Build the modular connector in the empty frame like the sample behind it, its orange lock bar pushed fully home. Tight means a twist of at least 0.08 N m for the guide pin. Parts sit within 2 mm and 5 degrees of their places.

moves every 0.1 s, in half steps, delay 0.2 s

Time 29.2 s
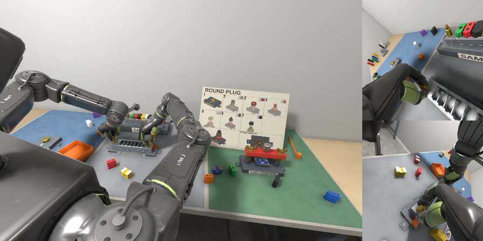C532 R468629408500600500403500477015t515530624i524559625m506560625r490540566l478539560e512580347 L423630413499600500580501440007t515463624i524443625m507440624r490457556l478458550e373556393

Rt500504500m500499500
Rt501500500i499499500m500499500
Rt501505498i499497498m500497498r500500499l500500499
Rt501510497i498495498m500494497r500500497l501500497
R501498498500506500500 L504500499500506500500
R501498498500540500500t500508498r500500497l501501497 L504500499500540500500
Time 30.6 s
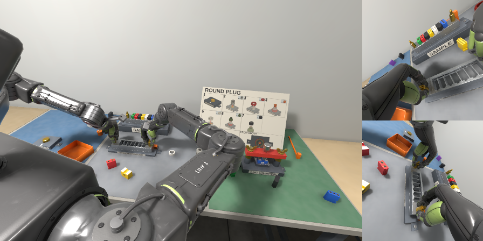C532 R468629408500600500429500570007t515534624i524556625m506557625r490540558l479540553e534575334 L423631413499600500492500400007t515464624i523444624m507441624r490457556l478458550e348553385

R504496499500574500500 L507500496499576498500e456498474
R502496499500570500500r499501499l500501499 L507500496499572498500e473484479
R504496499500566500500 L506500494499566498500i499502499m499505498e490478486
R504496499501564502500 L506500494500564500500
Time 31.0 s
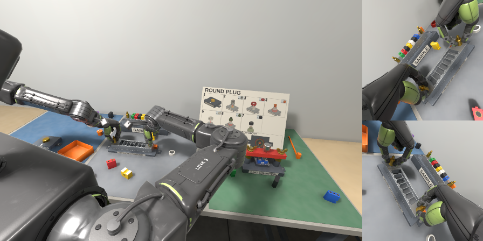C532 R468629408500600500476500597008t515534624i524556625m506557625r491541557l478541552e532574336 L423631414499600499441499420007t515465624i523444625m507442624r490457556l478458550e339552380

R504496499500558500500r500502499 L507500496502558499500
R504496499500552500500t500511497i499494498m499494497 L508500498501554498500e494520502
R504496499500550500500t500508498i499496499m499495498 L508500498499552498500e487548504
R503496497500552500500 L508500498499552498500e489558505
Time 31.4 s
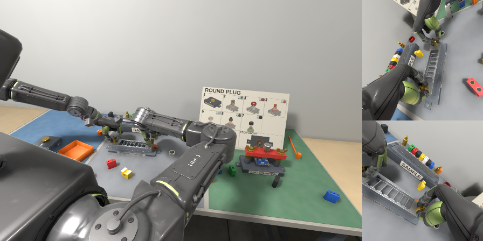C532 R468629408500600500522500598008t515534624i524556625m506557625r490542556l478542551e525574341 L423631414498600500411499454007t516466624i523444624m505443624r490457556l478458550e337550378

R503496497500560500500 L508500498502562499500t500485495e499564509
R503498497500570500500e438504530 L507498496501572498500e510566514
R503498497498578501500 L505498496499580498500t498484495m501502499
R503498497498588501500 L508500498499590498500
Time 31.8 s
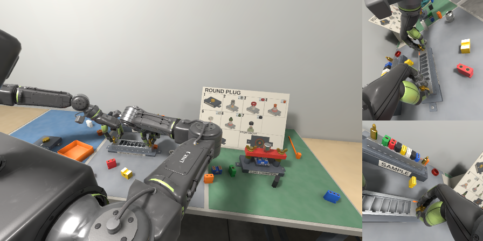C532 R468629408499600500567500575008t515534624i524556626m506557625r490543556l478542551e515576346 L423631414499600500400499502007t517466624i523444624m505444624r490457556l478458550e337563380

R503498497498596499500e411504525 L508498498500598500500
R503498495498600499500e403486526 L508498498500604500500
R503498495499584498500t500510497 L510498497499588498500t496485495i500503499
R503498495499544498500t500512496i499495498m500495497 L509498495499546498500
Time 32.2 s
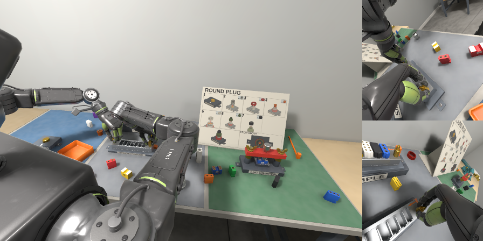C532 R468629409499600500599501513008t515533624i524556625m506557625r490543556l478542551e497576352 L423631414499600500426499567007t518465624i523443625m507443624r490457556l478458550e351568388

R503498495500512500500 L509498495499514498500
Rt500513496i499494498m500494497
hold
Rt500507498i499497499m500496499 Lt497491497i499502499m500502499
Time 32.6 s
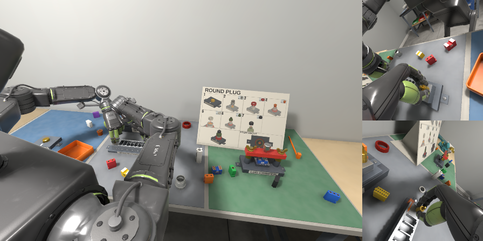C532 R468629408500600500600500493007t515534624i524555625m506557625r490543556l478542551e492576352 L423631414500600500441500581007t518465624i524443625m507443624r490457556l478458550e355569390

Rt500501500i500499500m500499500 Lt499498500i500501500m500501500
Rt500498500i500502500m500502500 Lt500502500i500498500m500498500
Rt500496500i500504500m500504500 Lt500503500i500496500m500496500
R501498496t500494499i501511500m500508499r500499501l500499501 Lt499505499i500493500m500494500r500501501l500501501
Rt500494500i500509500m500507500r500499502 Lt497504499m500494501r500501502l501503503
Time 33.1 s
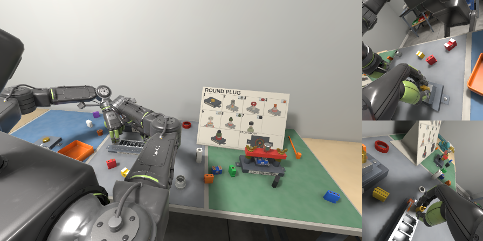C532 R468629408500600500600500493012t515531624i524558626m506559625r490543556l478542551e492576352 L423631414500600500441500581013t519469625i524441625m507441624r490457556l478458550e356569390

Rt500497500r500498506l501498505 Lt496503499i500496501r500502506l500501504
Rt500500501i499501500r500499504l500499504 Lt497501500r500501504l500501503
Rr500499507l500500504 L498498499t498499500i500499500r500502506l501500506
R500498500r500499505l500499504 L494496500m500499501r500501505
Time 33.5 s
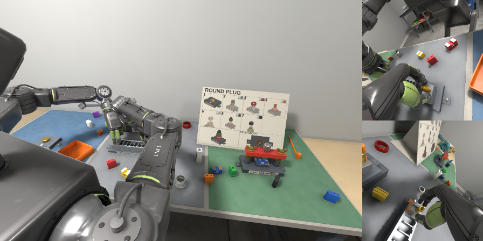C532 R468629408500600500600500493025t515526624i524566626m506566625r490541561l478540555e492576352 L424631414500600500441500581023t515473624i524435626m507435625r490459560l478460554e356569390

R500496500502484499500t500501500r500499503l501499503 L494494500502484499500t500499500
R500496500502446499500r500500502l501499503e542484495 L498496499502446499500e451490484
R501496498500414500500 L501496496500414500500r500500501
R503498495500402500500 L501496496500402500500
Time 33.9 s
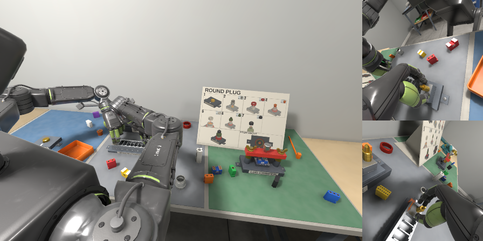C532 R468629409500600500598500520023t515527625i524566626m506566625r490540566l479539559e496575352 L422631414500600500421500562023t515472624i524435625m507434626r490460565l479460559e350568388

R501498496501404502500e583480477 L503496495499404498500e437486465
R501498498501416502500 L503496497499414498500e453470469
R501498498500426500500 L501498498499424498500
R501498498500432500500 L501498498500430500500
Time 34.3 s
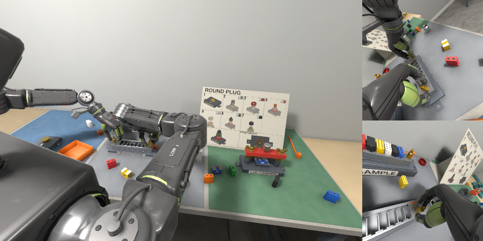C532 R468629409500600500568500573023t515528625i524566626m506566625r490540566l479539560e514570347 L422630414500600500400500505023t515472624i524435625m507434626r490460566l479460559e337564380

R502496499502434499500e551492474 L501496498500434500500l500501501e491486492
R501498498501438502500 L503498495499438498500
R501498498501438502500 L501498498499436498500e493510496
R501500496500434500500 L499500498500432500500
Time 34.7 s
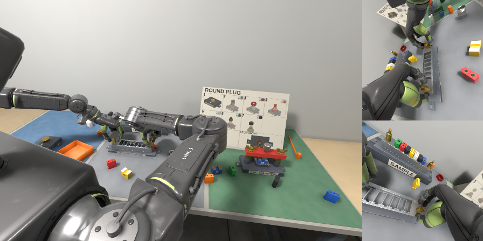C532 R468629409500600500524500597023t515528625i524566626m506566625r490540566l479539560e525569341 L423630414500600500410500457023t515472624i524435625m507434626r490460566l479461560e333560377

R501496498500428500500 L500496500500426500500
R501496498500428500500e524484482 L502494501502426499500
R503500497501428502500 L502496501502426499500
R501498498501430502500 L502498499499430498500
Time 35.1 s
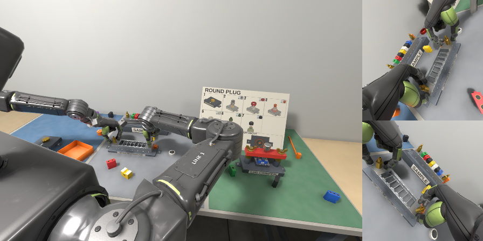C532 R468629408500600500472501596023t515528625i524566626m506566625r490540566l479539560e532568336 L422630414500600500444500417023t515472624i524435625m507434626r490460566l479461560e335563379

R501498498500432500500 L501498498499432498500
R501498498500430500500 L501498498500430500500
R499498498501430502500e484550509 L501498498500430500500e564498532
R499498498502424499500e467568516 L501498498498424501500
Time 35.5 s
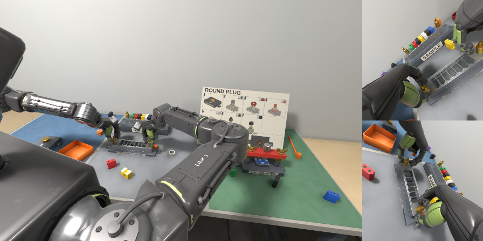C532 R468629409500600500427500569023t515528625i524566626m506566625r490540566l479539560e533572335 L422630414501600500494500400023t515472624i524435625m507434626r490460566l479461560e345565385

R501498496502414499500e446562529 L500498500498416501500
R501500496500406500500 L499500498498408501500
R501500498500402500500 L499500498498404501500e584488520
R499498496500422500500 L499498496500424500500e571464512
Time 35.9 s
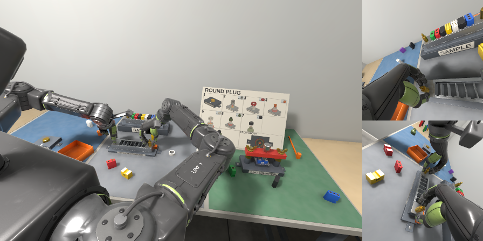C532 R468629409500600500401500513023t515528625i524566626m506566625r490540566l479539560e523583341 L423630414501600500554500416023t515472624i524435625m507434626r490460566l479461560e361566391

R499496496500462500500 L499494498502462501500
hold
hold
hold
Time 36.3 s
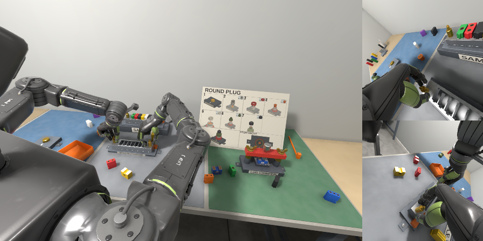C532 R468629409499600499403499477023t515528625i524566626m506566625r490540566l479539560e511581347 L422630414500600501580500440023t515472624i524435625m507434626r490460566l479461560e370561393

R501498498
hold
L502500499
hold
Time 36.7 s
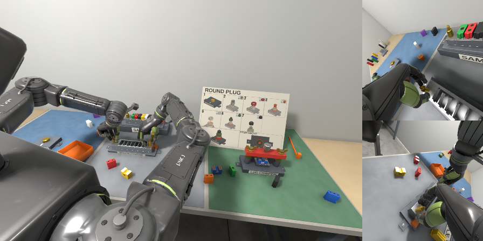C532 R468629409500600499403500477023t515528625i524566626m506566625r490540566l479539560e511581347 L422630414500600501580500440023t515472624i524435625m507434626r490460566l479461560e370561393

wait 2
Rt500506500i500494500m500495500 Lt500495500i500504500m500506499
hold
Rt500506500i500494500m500495500 Li500504500m500506500
Rt500506500i500494500m500495500 Lt500501500i500504500m500505500
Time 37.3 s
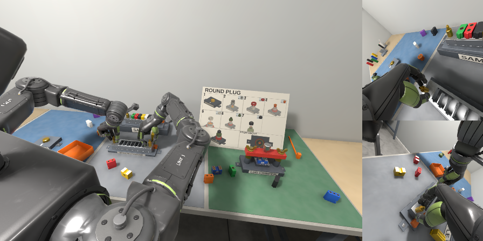C532 R468629409500600500403500477018t515530625i524563626m506563625r490540566l479539560e511581347 L423631414500600501580500440018t515470624i524436625m507437625r490460566l479461560e370562393

Rt500501500i500494500m500495500 Lt500501500i500504500m500505500
Rt500500499m500495500 Li500504500m500503500
Ri500499499m500495500 Li500505500m499500500
Rm500495500 Li500505500
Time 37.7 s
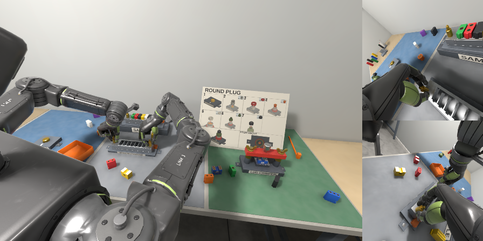C532 R468629409500600499403500477010t515532625i524557626m506557626r490540566l479539560e511581347 L422631414500600501580500440013t515470625i524442625m507442626r490460566l479461560e370562393

Rt500506499i499495499m500499499 Li500505500
Rt501511497i499492498m500498498r500500498l500500498 Lt500498500m500501500
Rt501513497i498491498m500497497r500500497l501500497 Lt501493499i499502499m500504499l500499499
Lt501490498i499503499m500506498r500500497l500500497
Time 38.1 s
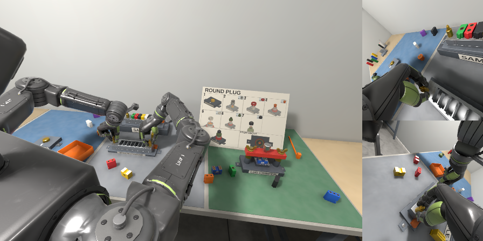C532 R468629409500600499403500477009t515532625i524557626m506555626r490540566l479539560e511581347 L423631414500600501580500440011t515470625i524446626m506442626r490460566l479461560e370562393

R501498496502506499500m500496498r500500497l501501497 L501498496500506500500m500505498l501500497
R501498496502514499500r500500497 L501498496500514500500t500491497i499503498r500500497l501500497
R501498498500538500500l500500498 L499498498500538500500t500490497i499504498m500506497r500500497l501499497
R503498497500570500500r500500497l500500498 L499498498500570500500
